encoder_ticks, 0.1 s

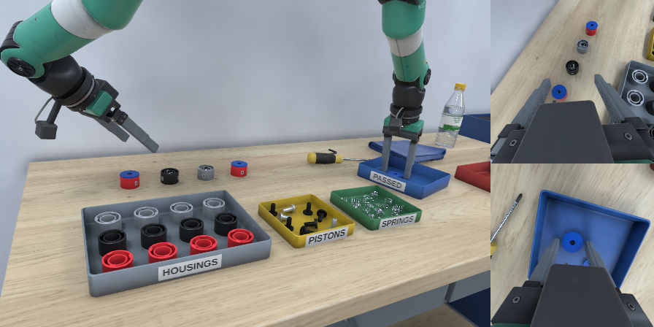R joints 54 23 29 0 -41 0, 208 -490 24, 10 -15 -98, -81 -58 0, 47. L joints 51 -25 89 -134 81 64, 173 140 112, 45 -56 -69, -78 -63 1, 80. Torso joints 605. Base. Camera -533 108 328, 91 -25 -34, -23 -97 7
2665,2309,2375,2044,1581,2054,47,2627,1763,3065,521,2966,2774,80,605,0,0,2048

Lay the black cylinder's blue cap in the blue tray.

2665,2210,2584,2044,1525,2054,47,2628,1763,3065,521,2967,2773,80,605,0,0,2048
